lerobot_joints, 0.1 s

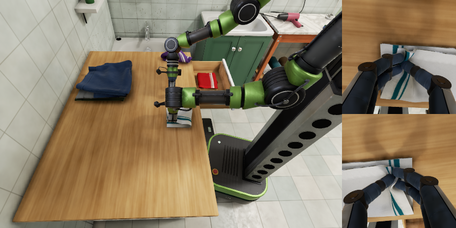R joints -16 31 33 43 -71 73, 562 -10 869, 0 0 -100, 28 -96 0, 0, tips 0 -16 144, 12 -2 145, -12 -1 144. L joints 6 5 72 41 -73 90, 499 196 869, 0 0 -100, 29 -96 0, 0, tips 0 13 144, 12 0 145, -12 -1 146. Torso joints 833. Base. Camera 380 705 1564, 15 -60 -78, -96 -28 3
{"right_j1.pos": -15.9, "right_j2.pos": 31.4, "right_j3.pos": 33.1, "right_j4.pos": 42.7, "right_j5.pos": -70.9, "right_j6.pos": 72.9, "right_grip.pos": 0, "right_thumb_x.pos": 0.0, "right_thumb_y.pos": -16.3, "right_thumb_z.pos": 144.0, "right_index_x.pos": 11.5, "right_index_y.pos": -1.8, "right_index_z.pos": 145.0, "right_middle_x.pos": -11.5, "right_middle_y.pos": -1.2, "right_middle_z.pos": 144.0, "left_j1.pos": 6.1, "left_j2.pos": 5.4, "left_j3.pos": 71.9, "left_j4.pos": 41.1, "left_j5.pos": -73.3, "left_j6.pos": 89.8, "left_grip.pos": 0, "left_thumb_x.pos": 0.0, "left_thumb_y.pos": 12.5, "left_thumb_z.pos": 144.0, "left_index_x.pos": 11.5, "left_index_y.pos": -0.5, "left_index_z.pos": 145.4, "left_middle_x.pos": -11.5, "left_middle_y.pos": -0.6, "left_middle_z.pos": 146.3, "t1.pos": 833.4, "forward.pos": 0.0, "left.pos": 0.0, "turn_left.pos": 0.0}

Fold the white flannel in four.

{"right_j1.pos": -16.0, "right_j2.pos": 32.3, "right_j3.pos": 31.4, "right_j4.pos": 42.9, "right_j5.pos": -70.4, "right_j6.pos": 72.4, "right_grip.pos": 0, "right_thumb_x.pos": 0.0, "right_thumb_y.pos": 3.4, "right_thumb_z.pos": 134.7, "right_index_x.pos": 11.5, "right_index_y.pos": -16.2, "right_index_z.pos": 137.0, "right_middle_x.pos": -11.5, "right_middle_y.pos": -13.1, "right_middle_z.pos": 137.5, "left_j1.pos": 6.2, "left_j2.pos": 5.4, "left_j3.pos": 71.8, "left_j4.pos": 41.1, "left_j5.pos": -73.2, "left_j6.pos": 89.7, "left_grip.pos": 0, "left_thumb_x.pos": 0.0, "left_thumb_y.pos": -8.1, "left_thumb_z.pos": 133.4, "left_index_x.pos": 11.5, "left_index_y.pos": 14.6, "left_index_z.pos": 137.1, "left_middle_x.pos": -11.5, "left_middle_y.pos": 17.3, "left_middle_z.pos": 136.5, "t1.pos": 833.4, "forward.pos": -0.2, "left.pos": -0.1, "turn_left.pos": 0.0}
